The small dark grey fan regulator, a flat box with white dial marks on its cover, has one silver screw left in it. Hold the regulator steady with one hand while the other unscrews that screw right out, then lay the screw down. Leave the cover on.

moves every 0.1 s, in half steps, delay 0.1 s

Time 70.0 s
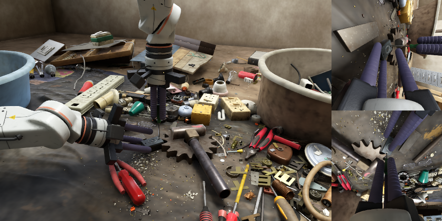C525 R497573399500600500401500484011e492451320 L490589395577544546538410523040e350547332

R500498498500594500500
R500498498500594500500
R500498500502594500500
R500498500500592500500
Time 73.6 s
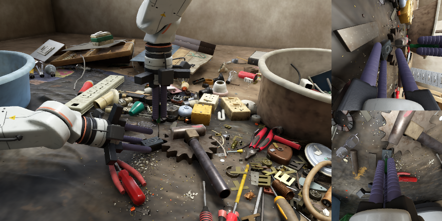C525 R497573399500600500600500498010e514463314 L490589395577544546537410523040e350547332

R500500498500464500500
hold
hold
hold
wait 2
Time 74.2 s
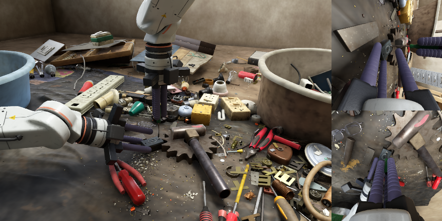C525 R497573399500600501598500522011e515465313 L490589395577544546538410523040e350547332

hold
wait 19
R500500498500536502500
R500500498500572502500e492496505
R500500500500586500500
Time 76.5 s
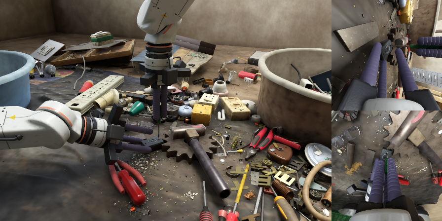C525 R497573399500600501600500495011e515464314 L490589395577544546538410523040e350547332

R500500500498590500500
R500500500498590500500
R500500498500590500500
R500498500500590500500
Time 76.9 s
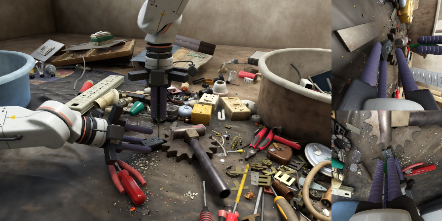C525 R497573399500600500574500432012e510460315 L490589395577544546538410523040e350547332

R500498500500590500500
R500498500500590500500e479490508
R500498500500590500500
R500498500500594500500
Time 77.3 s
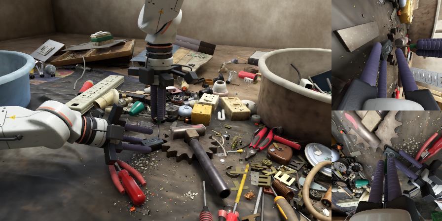C525 R497573399500600500522500402012e506457317 L490589395577544546538410523040e350547332

R500498500500594500500
R500498500500594500500
R500498498500594500500
R500498498500594500500
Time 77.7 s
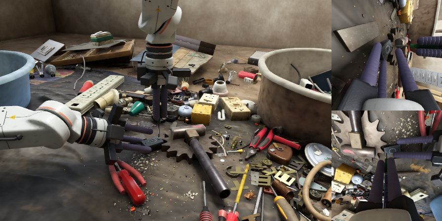C525 R497573399500600500452500412011e500454318 L490589395577544546538410523040e350547332

R500498500500594500500
R502498500500594500500
R500498500498594500500
R500498500500594500500
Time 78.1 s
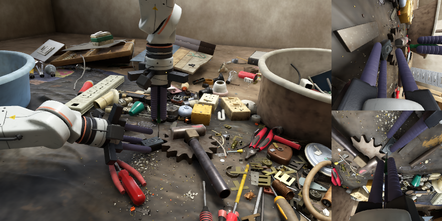C525 R497573399500600500403500475012e492451320 L490589395577544546538410523040e350547332

R500498500500594498500
R500498500500594500500
R500498500500594500500
R500498498500594500500
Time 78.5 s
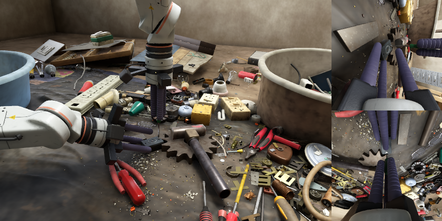C525 R497573399500600500411500546012e486450321 L490589395577544546538410523040e350547332

R500498498500592500500
R500498500500592500500
R500498500500580500490
R498500498500544500500
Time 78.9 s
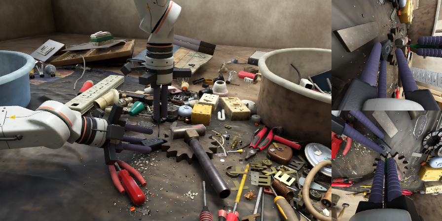C525 R497573399500600500453500588011e481450322 L490589395577544546538410523040e350547332

R500500498500510498500
hold
R500500498500490500500
R500500498500458500500
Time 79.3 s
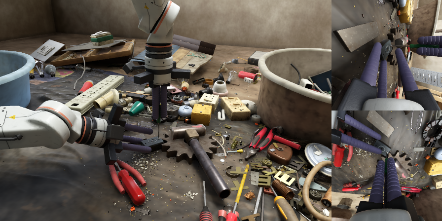C525 R497573399500600500462500592010e479450322 L490589395577544546538410523040e350547332

R500500500500424500500
R500500500498408500500
R500500498498406500500
R500500498500406500500
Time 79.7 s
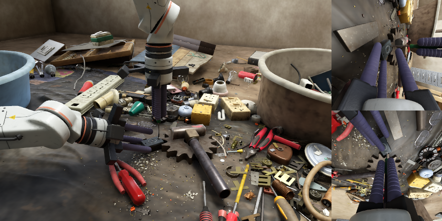C525 R497573399501600500418500557010e483450322 L490589395577544546538410523040e350547332

R502500498500404502500e539508493
R502500498500406500500
R502500498500406500500
R500500500500404498500
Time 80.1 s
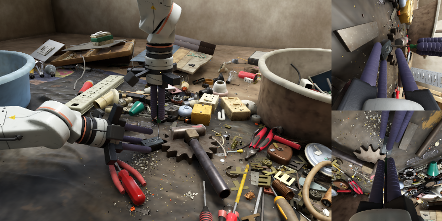C525 R497573399500600500402500480010e492451320 L490589395577544546538410523040e350547332

R500500500500404498500
R500500500500404500500
R502500500500404500500
R500500500500404500500
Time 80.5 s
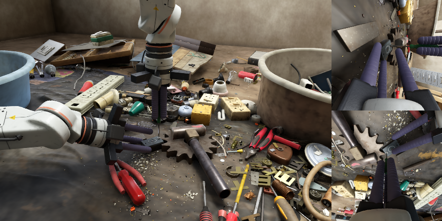C525 R497573399500600500433500426010e496452319 L490589395577544546537410523040e350547332

R500500500500406500500e535522493
R500500500500406500500
R500500500500404500500
R500500500500406500500
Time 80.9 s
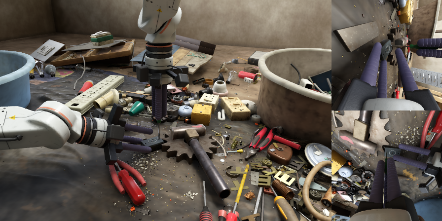C525 R497573399500600500499500400010e503455317 L490589395577544546537410523040e350547332

R500500500500408500500
R500500500500408502500
R500500500500408502500
R498500500502408500500
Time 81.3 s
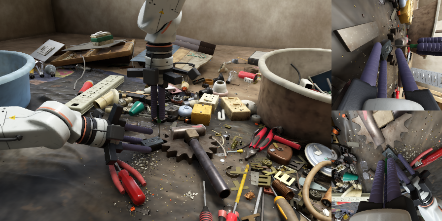C525 R497573399500600500564500423010e508459316 L490589395577544546537410523040e350547332

R498500498502408500500
R498500500500410502500
R498500500500410500500e521530494
R498500498500410500500
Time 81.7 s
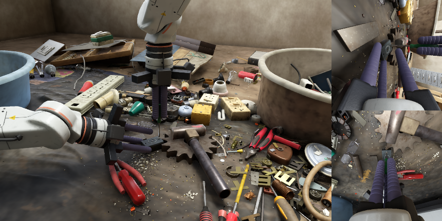C525 R497573399501600500599499490010e514463314 L490589395577544546537410523040e350548332

R498500498500430502509
R498500498500464502500
hold
hold
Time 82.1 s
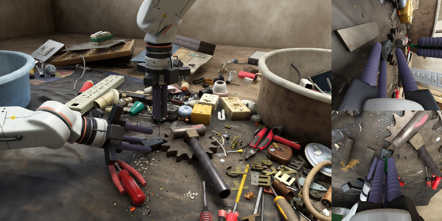C525 R497573399500600501597500523011e516465313 L490589395577544546537410523040e350548332

hold
R500500500
hold
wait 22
R498500500500536500500
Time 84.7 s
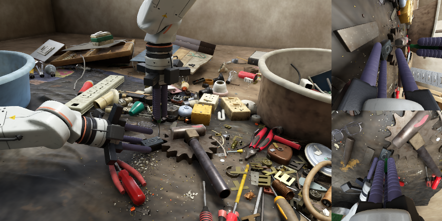C525 R497573399500600500598500522011e516465313 L490589395577544546538410523040e350547332

R498500500500574500500
R500500500500586500500
R500500500500588502500
R500500500500590500500e485494507
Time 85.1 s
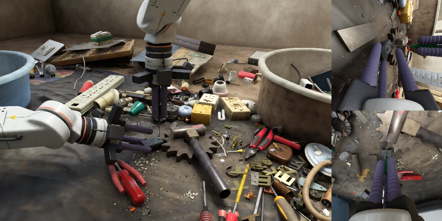C525 R497573399500600500592500462012e512461315 L490589395577544546538410523040e350547332

R500500498500590500500
R500500498500590500500
R500498500500592500500
R500498500500592500500
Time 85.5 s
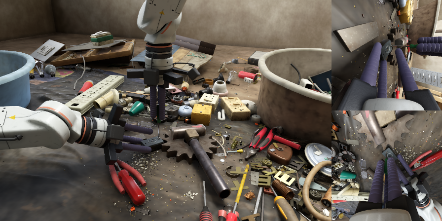C525 R497573399500600500554500416012e509459316 L490589395577544546538410523040e350547332

R500498500500590500500
R500498500500592500500
R500498500500594500500
R500498500500594500500
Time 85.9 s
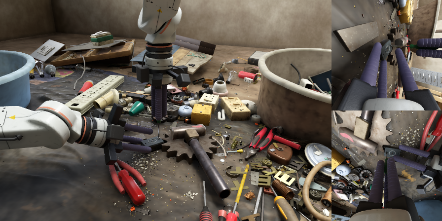C525 R497573399500600500486500401012e504455317 L490589395577544546538410523040e350547332

R500498500502594500500
R500498500500594500500
R500498500500594500500
R500498500500594500500
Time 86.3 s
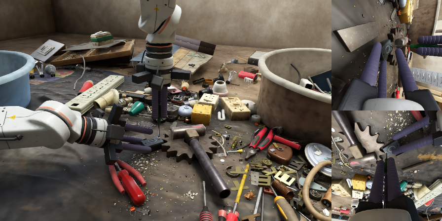C525 R497573399500600500424500435011e497452319 L490589395577544546538410523040e350547332

R500498498500594500500
R500498500500594500500
R500498500500594500500
R500498498500594500500
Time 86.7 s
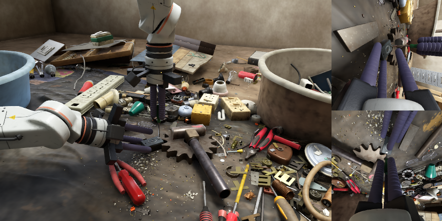C525 R497573399500600500400500502012e491451320 L490589395577544546538410523040e350547332

R500498498500594500500
R500498500500594500500
R500500500500594500500
R500500500500592500500
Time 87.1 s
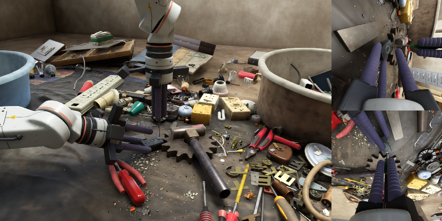C525 R497573399500600500426500567012e484450321 L490589395577544546538410523040e350547332

R500500498500580500490
R498500498500544500500
R500500498500510500500
hold
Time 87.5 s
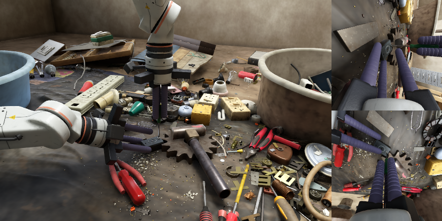C525 R497573399500600500464500593011e480450322 L490589395577544546538410523040e350547332

R498498500500490500500
R498500500500456500500
R500500500500422500500
R500500500500410502500
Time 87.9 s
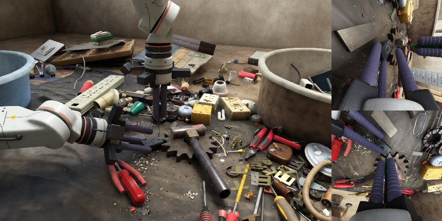C525 R497573399501600500443501582010e480450322 L490589395577544546538410523040e350547332

R500500500500406502500
R500500500500404500500
R500500500500404502500
R500500498500406502500e543510494
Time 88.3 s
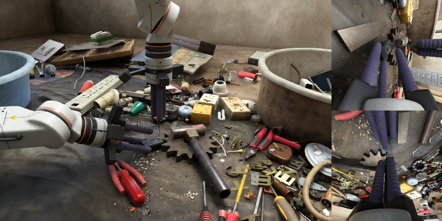C525 R497573399501600500403501525010e486450321 L490589395577544546537410523040e350547332

R498500498500406502500
R498500498500404502500
R498500498500404502500
R498500498500404502500
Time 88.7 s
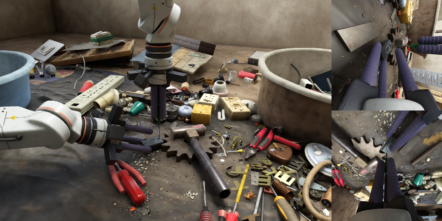C525 R497573399501600501411501454010e494451320 L490589395577544546537410523040e350548332

R500500498498404500500
R500500500498404500500
R500500498498406502500
R500500498500406502500
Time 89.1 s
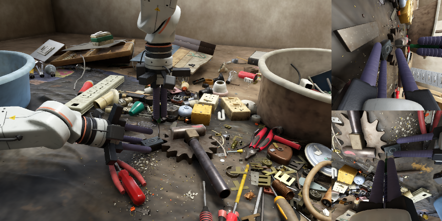C525 R497573399500600500464500407010e500453318 L490589395577544546537410523040e350548332

R500500498500404500500
R498500498498406500500
R500500498498408500500
R500500498500408500500
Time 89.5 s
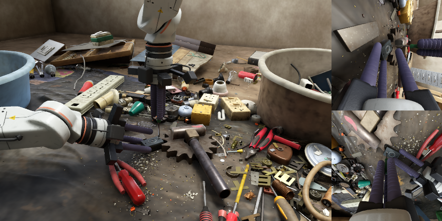C525 R497573399500600500534500406010e506456317 L490589395577544546537410523040e350548332

R500500498500408500500
R500500500500408500500
R500500500498410500500e521530494
R500500500500410500500
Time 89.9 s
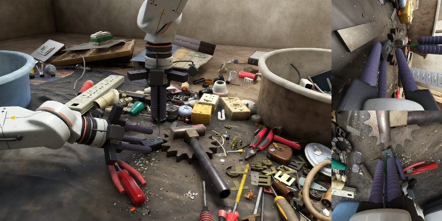C525 R497573399500600500586500450010e511460315 L490589395577544546537410523040e350548332

R500500498500410500500
R500500498500412500500
R498500500500428500509
R498500500500462502500
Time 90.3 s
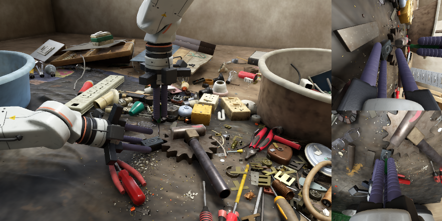C525 R497573399500600501599500513010e515464314 L490589395577544546537410523040e350547332

hold
R500500498500500500500
hold
hold
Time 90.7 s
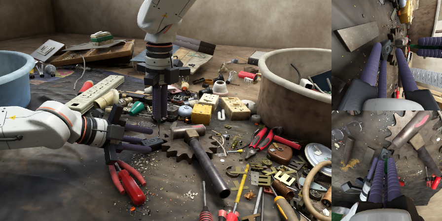C525 R497573399500600500597500522011e516465313 L490589395577544546538410523040e350547332

hold
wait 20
R500500500500536500500
R500500500500574500500e487494507
R500500500500588500500
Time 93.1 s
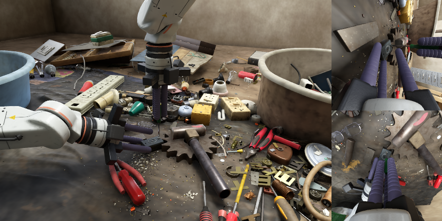C525 R497573399500600500599500512011e515464313 L490589395577544546538410523040e350547332

R500500500500590500500
R498500500500590500500
R500500498500590500500
R500500498500590500500
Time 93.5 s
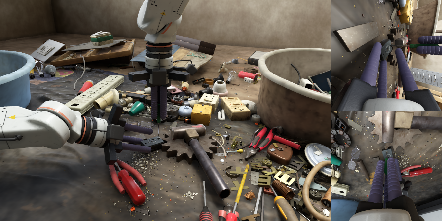C525 R497573399500600500584500446012e511461315 L490589395577544546538410523040e350547332

R500500498498590500500
R500498500498590500500e479496508
R502498500500590500500
R500498500500592500500
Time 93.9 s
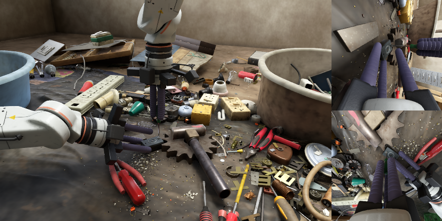C525 R497573399500600500531500405012e506457316 L490589395577544546538410523040e350547332

R500498500500594500500
R500498500500594500500
R500498500500594500500
R500498500500594500500
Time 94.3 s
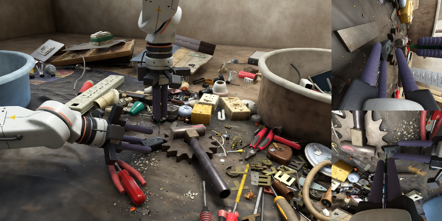C525 R497573399500600500452500412012e499453318 L490589395577544546538410523040e350547332

R500498500502594500500
R500498500500594500500
R500498500500594500500
R500498500500594500500
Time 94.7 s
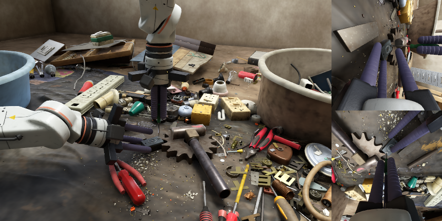C525 R497573399500600500406500466011e493451320 L490589395577544546538410523040e350547332

R500498500500594500500
R500498500500594500500
R500498500500594500500
R500498498500594500500
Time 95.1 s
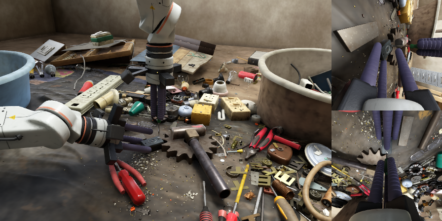C525 R497573399500600500404500528012e488451321 L490589395577544546538410523040e350547332

R498498498500594500500
R500498498500592500500
R500500500500580498490
R500500500500544500500
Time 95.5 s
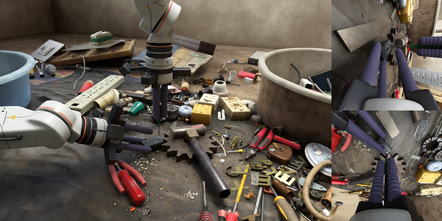C525 R497573399500600500446500584012e482450322 L490589395577544546538410523040e350547332

R500500500500510500500
hold
R500498500500490500500
R500498498500456500500
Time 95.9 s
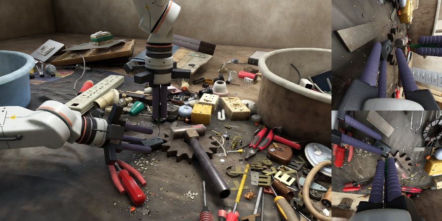C525 R497573399500600500463500593011e480451322 L490589395577544546538410523040e350547332

R500500498502422500500
R500500500500410500500
R500500500500408500500
R500500500500404500500
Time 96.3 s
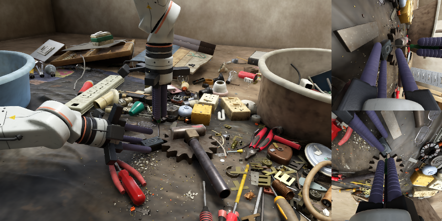C525 R497573399500600500424500565011e484450321 L490589395577544546538410523040e350547332

R500500500500404500500
R500500500500406500500
R500500500500406502500
R500500500500404502500
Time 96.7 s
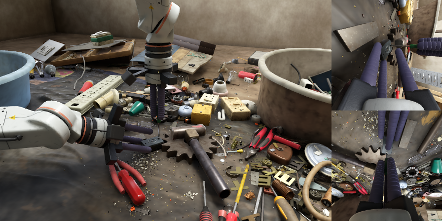C525 R497573399501600500401501489011e491451320 L490589395577544546537410523040e350547332

R500500498500404502500e539512491
R500500498500404500500
R500500500500404502500
R500500500500404502500
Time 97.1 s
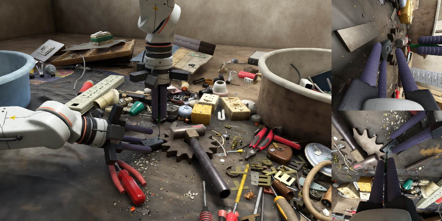C525 R497573399501600500433501426011e498453319 L490589395577544546537410523040e350547332

R498500498500404500500
R498500498500406500500
R498500498500406502500
R500500500498406502500
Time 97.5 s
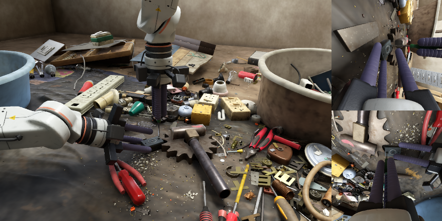C525 R497573399501600500490501401011e503455317 L490589395577544546537410523040e350547332

R498500500498408500500
R498500498500408500500e529526492
R500500498500408502500
R500500498500408502500
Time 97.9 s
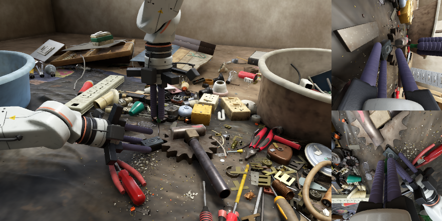C525 R497573399501600500557500418011e508458316 L490589395577544547537410523040e350548332

R500500498500408502500
R498500498500410500500
R498500498498410500500
R498500498498410500500
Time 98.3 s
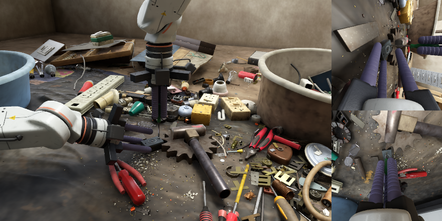C525 R497573399500600501596500473011e513462314 L490589395577544547537410523040e350548332

R500500498498428502509
R500500498500464502500
hold
hold
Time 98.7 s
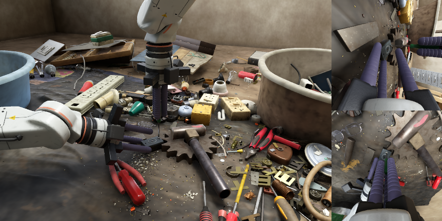C525 R497573399500600501597500523011e516465313 L490589395577544546537410523040e350548332

hold
hold
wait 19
R500500500498536500500
R500500500500574500500e487494507
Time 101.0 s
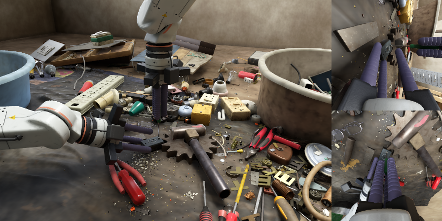C525 R497573399500600501597500522011e516465313 L490589395577544546538410523040e350547332

R500500500500588500500
R500500498500590500500
R500500498500590500500
R500500500500590500500
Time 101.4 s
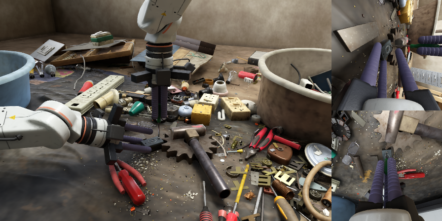C525 R497573399500600500592500461011e512462314 L490589395577544546538410523040e350547332

R500500500500590500500
R500498500498590500500e479492506
R500498500500590500500
R500498500500592500500
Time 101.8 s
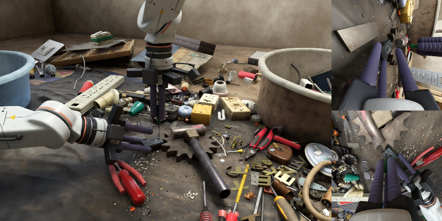C525 R497573399500600500547500412012e508458316 L490589395577544546538410523040e350547332

R500498498500594500500
R500498500500594500500
R500498500500594500500
R500498500500594500500
